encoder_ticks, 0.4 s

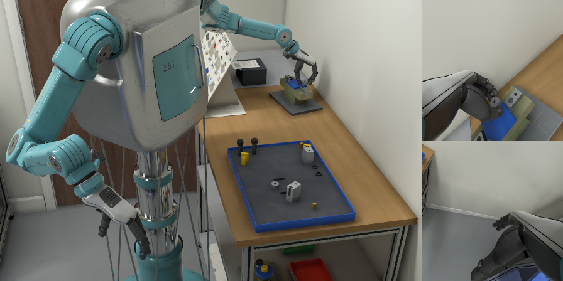R joints -22 29 46 124 53 -83 -15, 287 -482 1093, 0 0 -100, 100 0 0, 96, tips 15 -12 123, 21 106 124, 4 106 125. L joints -31 50 35 64 64 -37 -5, 212 739 958, 0 -1 -100, -75 -66 1, 24, tips 15 -28 124, 24 -67 125, 6 -67 125. Torso joints 513. Base. Camera 910 -1150 1888, -44 73 -52, 86 51 -1
1794,2378,2571,3455,2650,1103,1879,96,15,-12,123,21,106,124,4,106,125,1701,2621,2441,2774,2781,1632,1994,24,15,-28,124,24,-67,125,6,-67,125,513,0,0,2048

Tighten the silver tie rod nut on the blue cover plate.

1795,2378,2570,3454,2649,1103,1879,96,15,-12,123,21,106,124,4,106,125,1841,2526,2457,2873,2244,1388,2634,26,15,-26,124,24,-68,125,7,-68,125,513,0,0,2048
